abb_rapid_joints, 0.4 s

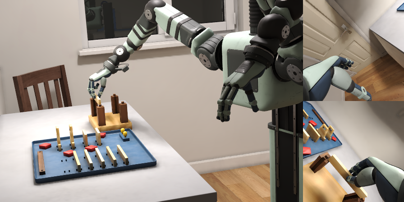R joints 153 49 -73 81 -56 -11 -35, 344 -665 134, 15 -1 -99, 97 -20 15, 4, tips 13 32 105, 18 49 106, 3 48 107, -8 34 56. L joints 155 -13 -59 120 -56 -13 -13, 436 350 267, 0 0 -100, -100 0 0, 81, tips 13 10 103, 18 -89 104, 3 -89 105, -11 -90 102. Torso joints 683. Base. Camera 1144 1218 554, -48 -85 -22, -86 50 -7
T_ROB_R: MoveAbsJ [152.8,48.6,-72.5,81.0,-55.5,-10.8,-34.7], vmax, fine, tool0;
T_ROB_R: g_MoveTo 4.2;
T_ROB_R: Set_thumb [12.5,31.9,104.7];
T_ROB_R: Set_index [17.7,49.3,106.3];
T_ROB_R: Set_middle [2.6,48.3,106.6];
T_ROB_R: Set_ring [-8.3,33.9,56.0];
T_ROB_L: MoveAbsJ [155.5,-13.0,-58.9,120.4,-55.9,-12.6,-13.5], vmax, fine, tool0;
T_ROB_L: g_MoveTo 80.6;
T_ROB_L: Set_thumb [12.6,10.3,103.3];
T_ROB_L: Set_index [17.7,-89.0,104.3];
T_ROB_L: Set_middle [3.4,-89.5,105.3];
T_ROB_L: Set_ring [-10.5,-90.1,102.1];
Set_torso [682.7];
Set_base [0.0,0.0,0.0];

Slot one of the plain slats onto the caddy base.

T_ROB_R: MoveAbsJ [151.2,49.5,-72.0,80.3,-56.3,-9.8,-34.4], vmax, fine, tool0;
T_ROB_R: g_MoveTo 0.0;
T_ROB_R: Set_thumb [12.7,45.2,100.0];
T_ROB_R: Set_index [17.4,44.2,104.8];
T_ROB_R: Set_middle [3.1,42.3,104.4];
T_ROB_R: Set_ring [-8.3,34.0,55.4];
T_ROB_L: MoveAbsJ [155.4,-13.0,-58.9,120.5,-55.9,-12.4,-13.6], vmax, fine, tool0;
Set_torso [683.5];
